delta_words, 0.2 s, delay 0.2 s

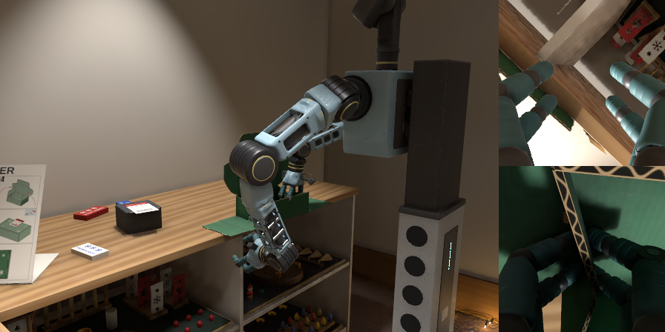R 155 453 1631, -14 99 -1, -63 -10 -77, 0, tips 18 -4 128, 19 11 128, -19 8 127, -19 -8 126. L -13 519 1315, -47 28 84, -50 70 -51, 50, tips 19 33 131, 19 -33 131, -19 -33 131, -19 33 131. Base. Camera 1230, 0 18 98, 100 0 0

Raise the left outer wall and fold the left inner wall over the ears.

R left 1 down 9 near 1 tipaway 0t500511495i500489496m500491496r500506498 L left 23 up 15 away 18 cw 2 tipleft 2 open 1t500500500i500500500m500500500r500500500 B500500500
